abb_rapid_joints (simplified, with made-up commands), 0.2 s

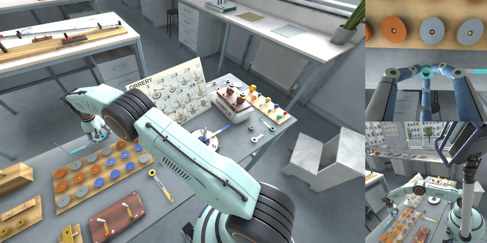R joints -23 60 49 -4 64 -36, 613 268 888, 1 -1 -100, 49 87 0, 24, tips 0 -19 146, 18 10 146, -17 10 145. Torso joints 294. Base. Camera 35 168 1540, 52 -35 -78, -55 -84 0
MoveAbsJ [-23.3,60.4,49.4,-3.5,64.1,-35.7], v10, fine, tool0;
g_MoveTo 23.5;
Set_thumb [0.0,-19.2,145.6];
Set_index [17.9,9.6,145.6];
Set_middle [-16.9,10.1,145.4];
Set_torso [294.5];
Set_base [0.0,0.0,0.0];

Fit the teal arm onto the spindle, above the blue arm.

MoveAbsJ [-23.3,59.3,49.2,-3.5,65.5,-35.8], v80, fine, tool0;
g_MoveTo 8.9;
Set_thumb [0.0,-2.1,137.2];
Set_index [-4.2,-2.3,132.2];
Set_middle [4.3,-2.0,132.0];
Set_base [0.1,0.0,0.0];
